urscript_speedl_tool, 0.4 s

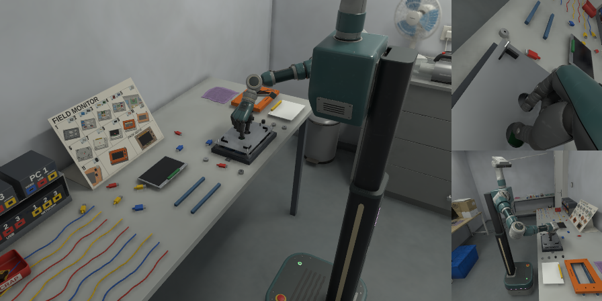R 65 861 1377, -1 100 -6, -54 -5 -84, 8, tips 15 30 124, 15 61 126, 7 45 64, -10 43 57, -21 41 52. Base. Camera 1715, -1 57 82, 100 2 0

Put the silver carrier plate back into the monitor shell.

speedl(in_tool([-0.002, -0.002, 0.035, 0.00, 0.00, 0.00]), a=5)
rq_move(255)
set_thumb([0.000, 0.000, 0.000])
set_index([0.000, 0.000, 0.000])
set_middle([0.000, 0.000, 0.000])
set_ring([0.000, 0.000, 0.000])
set_little([0.000, 0.000, 0.000])
set_base([0.000, 0.000, 0.000])
